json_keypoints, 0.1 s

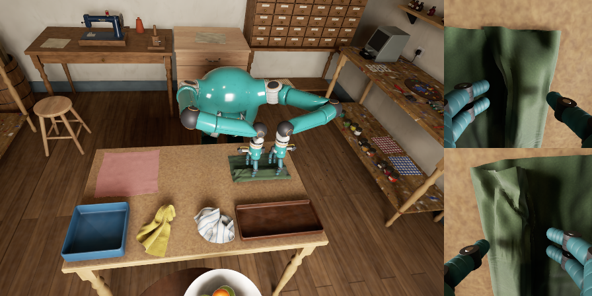R 454 61 41, 6 -1 -100, -100 1 -6, 68, tips 0 -43 146, 12 42 147, -12 42 147. L 454 182 43, 7 -1 -100, 100 0 7, 68, tips 0 43 145, 12 -42 147, -12 -42 147. Base. Camera 1290 -266 1000, -71 14 -69, 13 99 7
{"right": {"points": [446.8, 62.2, 160.6, 498.1, 60.9, 43.5, 410.2, 62.0, 38.1], "thumb": [0.0, -43.0, 145.6], "index": [11.5, 42.0, 146.8], "middle": [-11.5, 42.2, 146.6]}, "left": {"points": [445.8, 183.7, 162.4, 498.1, 182.5, 45.8, 410.2, 182.3, 39.7], "thumb": [0.0, 42.9, 145.4], "index": [11.5, -42.1, 146.8], "middle": [-11.5, -42.4, 146.6]}, "base": [0.0, 0.0, 0.000]}

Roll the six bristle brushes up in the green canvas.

{"right": {"points": [442.6, 62.2, 163.7, 484.4, 61.0, 44.8, 407.1, 62.0, 42.7], "thumb": [0.0, -38.0, 145.6], "index": [11.5, 37.1, 146.8], "middle": [-11.5, 36.4, 146.6]}, "left": {"points": [442.6, 183.7, 165.6, 485.5, 182.5, 47.0, 408.1, 182.3, 44.4], "thumb": [0.0, 37.9, 145.3], "index": [11.5, -36.7, 147.0], "middle": [-11.5, -37.4, 146.6]}}
